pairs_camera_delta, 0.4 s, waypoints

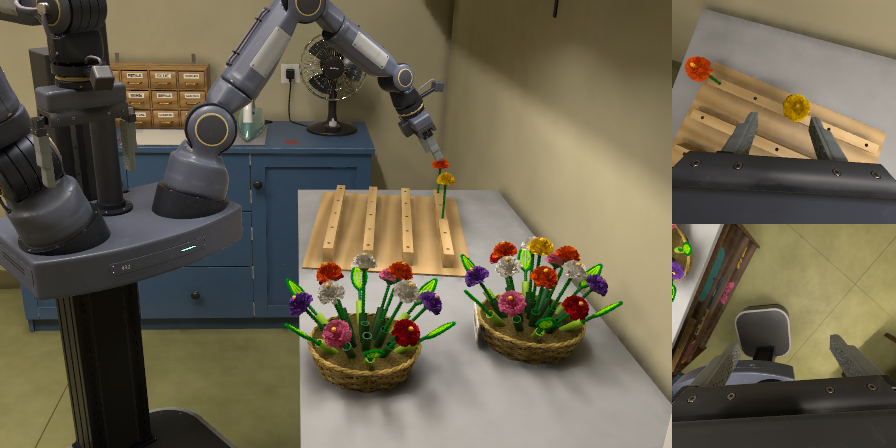R -351 -78 986, -2 93 38, -73 24 -64, 110. L 248 -186 1769, 47 75 47, 24 40 -89, 62. Base. Camera 1512, 2 -93 -38

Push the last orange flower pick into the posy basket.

R: position x=+0 y=+0 z=+1 | L: position x=+16 y=-29 z=+147 rotation rx=+0.7 ry=-7.7 rz=-8.9 | base forward=+0 left=+0 turn_left=+0.0
